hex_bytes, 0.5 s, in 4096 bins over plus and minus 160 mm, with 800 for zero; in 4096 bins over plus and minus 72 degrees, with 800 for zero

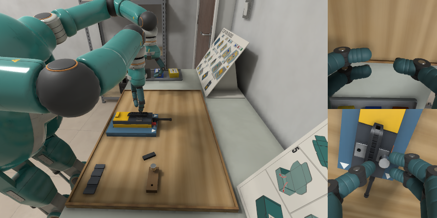R -93 334 556, 0 100 0, -29 0 96, 17, tips 0 -18 145, 12 16 146, -12 16 146. L -63 314 777, 0 100 0, -100 0 3, 25, tips 0 21 129, 12 -20 131, -12 -20 130. Base. Camera 430, -1 54 84, 100 2 0

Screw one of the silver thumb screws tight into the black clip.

7E181580A8027FA186DDE800800800800800800800800800800800800800800800CCE800800800800800800800800800800800800
